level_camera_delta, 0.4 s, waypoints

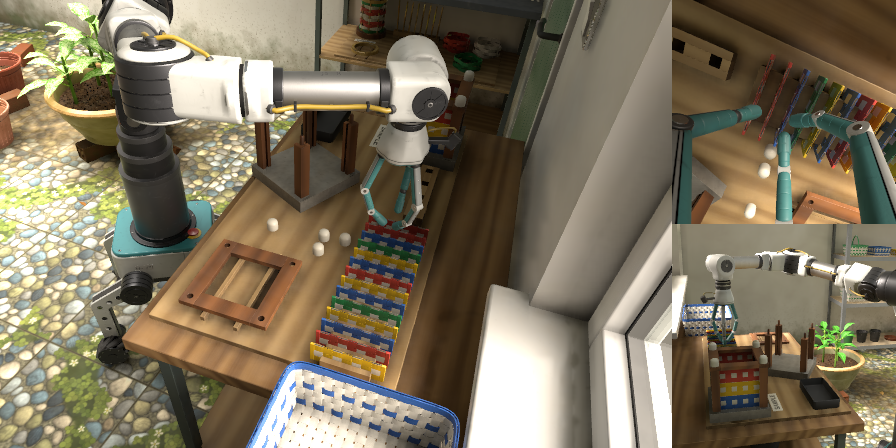R 128 609 700, 0 100 1, -44 1 -90, 28, tips 0 -36 199, 11 7 200, -11 7 200. Base. Camera 1481, 3 67 75, 100 -5 0

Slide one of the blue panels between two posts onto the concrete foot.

R506514488500486499501t500500500i501500500m499500500 B500500500
